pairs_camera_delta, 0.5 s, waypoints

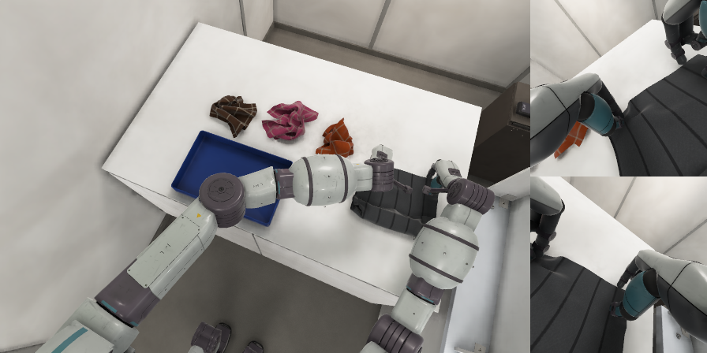R 581 23 1052, 4 35 94, 33 -89 31, 22, tips 21 28 153, 23 88 154, 9 54 93. L 396 -26 1088, 5 33 94, -37 88 -29, 0, tips 20 -49 152, 26 -61 154, 9 -55 78. Base. Camera 1847, -4 -36 -93

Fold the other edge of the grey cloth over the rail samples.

R: position x=+1 y=+4 z=+12 rotation rx=+0.8 ry=+0.0 rz=+0.0 grip=-1 thumb thumb_x=+0 thumb_y=-1 thumb_z=+0 index index_x=+0 index_y=+0 index_z=+0 middle middle_x=+0 middle_y=+0 middle_z=+0 | L: position x=-1 y=+1 z=+4 rotation rx=-0.6 ry=-0.1 rz=+0.0 thumb thumb_x=+6 thumb_y=-33 thumb_z=-15 index index_x=+7 index_y=+32 index_z=-18 middle middle_x=+0 middle_y=+0 middle_z=+0 | base forward=+0 left=+0 turn_left=+0.0
